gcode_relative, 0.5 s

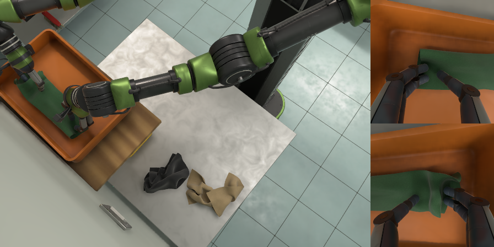R 731 -437 1187, 19 9 -98, 2 -100 -9, 48, tips 0 -34 146, 12 31 146, -12 30 146. L 732 -238 1188, 37 -12 -92, -4 -99 11, 15, tips 0 17 146, 12 -16 146, -12 -13 146. Base. Camera 729 210 2141, -21 -19 -96, -66 75 0

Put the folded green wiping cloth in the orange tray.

T1 G91 G1 X-0.1 Y-4.4 Z0.3 A0.0 B-0.6 C0.2 S34.0
T1 M100 (thumb) 0.0 5.6 -1.7
T1 M100 (index) 0.0 -6.5 -1.5
T1 M100 (middle) 0.0 -12.1 -2.7
T2 G91 G1 X0.0 Y0.0 Z0.0 A0.0 B0.0 C0.0 S19.4
T2 M100 (middle) 0.0 -1.7 0.1
